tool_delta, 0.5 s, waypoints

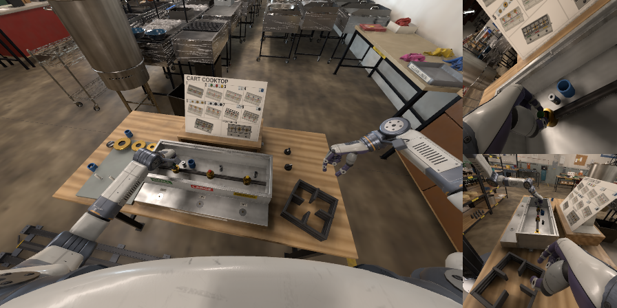R 389 511 317, -23 87 -44, -89 0 46, 17, tips 15 24 124, 15 70 125, 6 43 74, -10 40 66, -21 39 59. L -294 660 441, -2 100 0, -6 0 -100, 4, tips 16 -34 124, 15 -62 125, 7 -45 63, -10 -42 56, -22 -41 51. Base. Head 0 52. Camera 1523, 0 79 62, 100 0 0

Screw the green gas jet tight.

R500500500500500500499t500500500i500499500m500500500r500500500l500500500 L499499499500502458508t501507500i500495500m500500502r500501503l500500503 B500500500
